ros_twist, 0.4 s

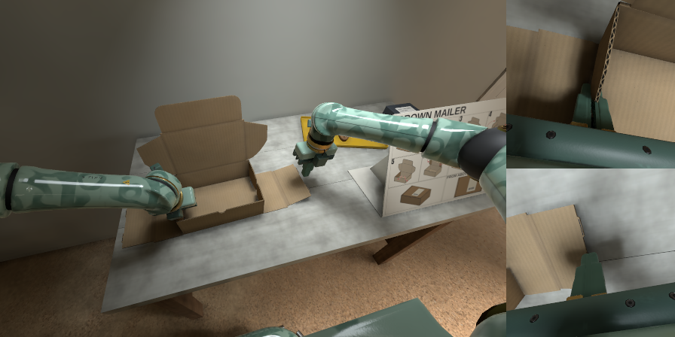R 524 -290 55, 4 6 -100, 3 -100 -6, 0. L 517 114 18, 40 1 -92, 3 -100 0, 2. Base. Head -14 49. Camera 156 -20 553, 64 -16 -75, -24 -97 0

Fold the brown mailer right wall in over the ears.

right_twist: {linear: {x: 0.000, y: -0.007, z: -0.092}, angular: {x: 0.24, y: -0.03, z: 0.03}}
right_gripper: {position: 0.000}
left_twist: {linear: {x: 0.000, y: 0.000, z: 0.000}, angular: {x: 0.00, y: 0.00, z: 0.00}}
left_gripper: {position: 0.000}
cmd_vel: {linear: {x: 0.000, y: 0.000}, angular: {z: 0.000}}
head: {pan: 0.00, tilt: 0.00}
